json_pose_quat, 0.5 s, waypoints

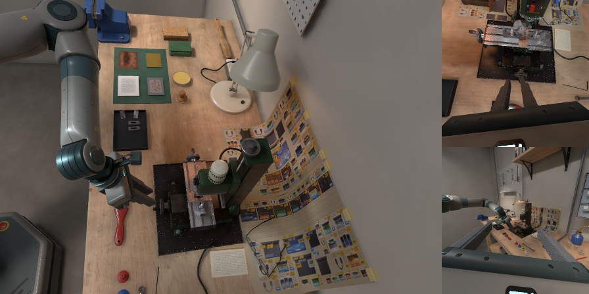R 663 -34 1220, -16 98 -7, 97 15 -18, 128. L 517 544 947, 36 32 -88, 82 -55 13, 26. Camera 723 351 1698, -16 52 -84, 81 56 19
{"right": {"position": [0.663, -0.034, 1.220], "rotation": [0.558, -0.523, -0.511, -0.391], "gripper": 0.128}, "left": {"position": [0.517, 0.544, 0.947], "rotation": [0.056, -0.847, -0.469, -0.242], "gripper": 0.026}}

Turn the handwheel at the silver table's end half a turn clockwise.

{"right": {"position": [0.663, -0.034, 1.219], "rotation": [0.558, -0.523, -0.512, -0.392]}, "left": {"position": [0.498, 0.640, 0.992], "rotation": [-0.070, -0.658, -0.716, -0.222]}}
